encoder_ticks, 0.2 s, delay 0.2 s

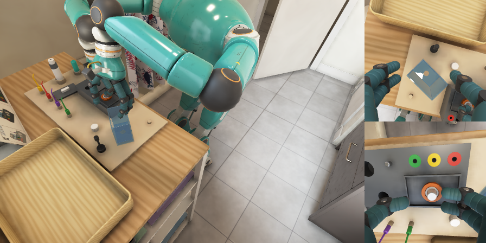R joints 117 42 -69 96 94 -101 -23, 486 -31 928, 3 -9 -100, -22 97 -9, 44, tips 0 -31 129, 12 30 130, -12 29 131. L joints 117 61 -59 105 -93 107 3, 532 154 1021, 27 12 -96, 42 -91 1, 77, tips 0 48 146, 12 -47 147, -12 -47 147. Torso joints 386. Base. Camera 646 604 1451, -43 -49 -76, -78 62 4
3377,2530,1262,3146,3122,903,1792,44,0,-31,129,12,30,130,-12,29,131,3376,2739,1378,3239,994,3267,2087,77,0,48,146,12,-47,147,-12,-47,147,386,0,0,2048

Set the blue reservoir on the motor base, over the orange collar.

3405,2703,1273,3269,3225,906,1793,44,0,-31,129,12,30,130,-12,30,130,3421,2728,1277,3193,1076,3230,2256,78,0,48,146,12,-47,147,-12,-47,147,388,0,0,2048
